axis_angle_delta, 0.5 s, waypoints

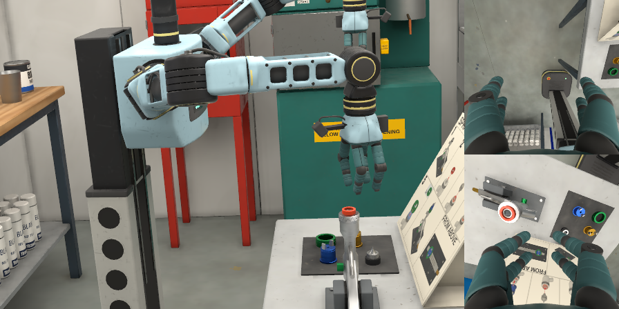R 517 -400 222, 0 0 -100, -38 92 0, 32, tips 19 -24 131, 19 24 131, -19 24 131, -19 -24 131. L 496 223 344, 0 0 -100, 0 -100 0, 112, tips 19 66 131, 19 -66 131, -19 -66 131, -19 66 131. Base. Camera 552 -1808 693, -19 94 -28, 98 17 -7

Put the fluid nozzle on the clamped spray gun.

right position: 0.5 11.3 -9.2; rotation: 0.01 0.00 1.00 70.2; gripper: 3.3; thumb: 0.0 0.0 0.0; index: 0.0 0.1 0.0; middle: 0.0 0.0 0.0; ring: 0.0 0.0 0.0
left position: 0.0 0.0 0.0; rotation: -0.67 -0.74 0.01 0.1
base: 0.0 0.0 0.0
